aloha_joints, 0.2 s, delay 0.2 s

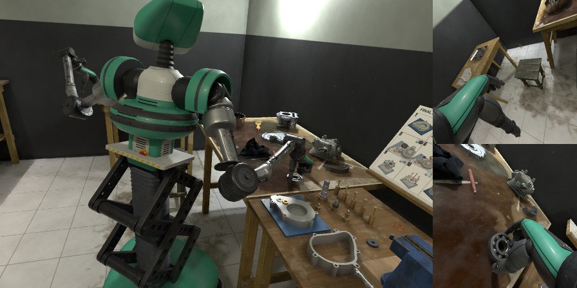R joints -31 32 42 125 46 -64 5, 347 -476 19, 0 0 -100, 97 -23 0, 51, tips 15 2 125, 15 92 126, 6 44 74, -10 40 66, -21 39 60. L joints -9 52 82 90 69 -108 -40, 242 677 227, 0 0 -100, -100 0 0, 96, tips 15 12 123, 21 -106 124, 4 -106 125, -13 -107 122, -28 -104 102. Torso joints 200. Base. Camera -710 -660 581, 81 44 -39, 50 -86 6
[-0.157, 0.904, 1.423, 1.572, 1.204, -1.885, -0.696, 1.00, 0.015, 0.012, 0.123, 0.021, -0.106, 0.124, 0.004, -0.106, 0.125, -0.013, -0.107, 0.122, -0.028, -0.104, 0.102, -0.534, 0.562, 0.729, 2.185, 0.795, -1.115, 0.087, 0.53, 0.015, 0.002, 0.125, 0.015, 0.092, 0.126, 0.006, 0.044, 0.074, -0.010, 0.040, 0.066, -0.021, 0.039, 0.060, 0.200, 0.000, 0.000, 0.000]

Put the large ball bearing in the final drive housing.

[-0.157, 0.904, 1.423, 1.572, 1.204, -1.885, -0.696, 1.00, 0.015, 0.012, 0.123, 0.021, -0.106, 0.124, 0.004, -0.106, 0.125, -0.013, -0.107, 0.122, -0.028, -0.104, 0.102, -0.534, 0.562, 0.729, 2.185, 0.795, -1.116, 0.087, 0.49, 0.015, 0.005, 0.125, 0.015, 0.089, 0.126, 0.006, 0.043, 0.073, -0.010, 0.040, 0.066, -0.021, 0.039, 0.059, 0.200, 0.000, 0.000, 0.000]
